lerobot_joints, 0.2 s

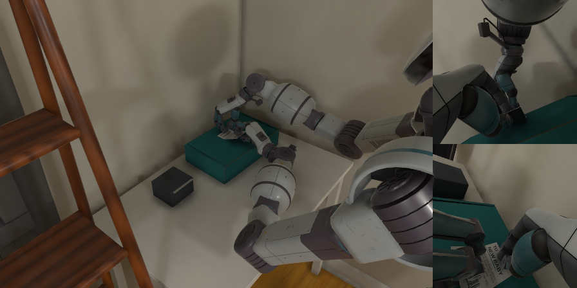R joints 62 22 -15 71 53 -74 -37, 888 -247 110, 7 6 -100, 72 69 9, 0, tips 17 53 151, 29 61 153, 6 64 154. L joints 61 3 -73 79 -59 -63 100, 799 -246 124, 85 -15 -50, -51 -4 -86, 6, tips 22 -45 153, 29 -71 154, 6 -72 152. Torso joints 496. Base. Camera 7 776 999, 55 -60 -58, -74 -67 -1
{"right_j1.pos": 62.4, "right_j2.pos": 22.4, "right_j3.pos": -15.0, "right_j4.pos": 71.0, "right_j5.pos": 53.3, "right_j6.pos": -73.8, "right_j7.pos": -37.5, "right_grip.pos": 0, "right_thumb_x.pos": 16.8, "right_thumb_y.pos": 53.2, "right_thumb_z.pos": 150.8, "right_index_x.pos": 29.2, "right_index_y.pos": 60.5, "right_index_z.pos": 153.2, "right_middle_x.pos": 5.7, "right_middle_y.pos": 63.9, "right_middle_z.pos": 154.1, "left_j1.pos": 60.8, "left_j2.pos": 3.3, "left_j3.pos": -73.3, "left_j4.pos": 79.3, "left_j5.pos": -58.7, "left_j6.pos": -63.1, "left_j7.pos": 100.0, "left_grip.pos": 5, "left_thumb_x.pos": 21.5, "left_thumb_y.pos": -45.1, "left_thumb_z.pos": 152.7, "left_index_x.pos": 29.3, "left_index_y.pos": -70.8, "left_index_z.pos": 153.6, "left_middle_x.pos": 5.8, "left_middle_y.pos": -71.7, "left_middle_z.pos": 152.0, "t1.pos": 496.2, "forward.pos": 0.0, "left.pos": 0.0, "turn_left.pos": 0.0}

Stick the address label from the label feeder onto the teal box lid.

{"right_j1.pos": 62.3, "right_j2.pos": 22.4, "right_j3.pos": -15.0, "right_j4.pos": 70.9, "right_j5.pos": 53.3, "right_j6.pos": -73.6, "right_j7.pos": -37.7, "right_grip.pos": 0, "right_thumb_x.pos": 23.5, "right_thumb_y.pos": 71.7, "right_thumb_z.pos": 143.8, "right_index_x.pos": 29.0, "right_index_y.pos": 48.4, "right_index_z.pos": 147.7, "right_middle_x.pos": 6.4, "right_middle_y.pos": 56.5, "right_middle_z.pos": 150.3, "left_j1.pos": 59.4, "left_j2.pos": 4.1, "left_j3.pos": -73.4, "left_j4.pos": 82.7, "left_j5.pos": -59.0, "left_j6.pos": -64.4, "left_j7.pos": 98.2, "left_grip.pos": 10, "left_thumb_x.pos": 21.5, "left_thumb_y.pos": -42.1, "left_thumb_z.pos": 152.7, "left_index_x.pos": 29.3, "left_index_y.pos": -72.8, "left_index_z.pos": 154.6, "left_middle_x.pos": 5.8, "left_middle_y.pos": -75.3, "left_middle_z.pos": 152.8, "t1.pos": 496.1, "forward.pos": -0.1, "left.pos": 0.0, "turn_left.pos": 0.0}
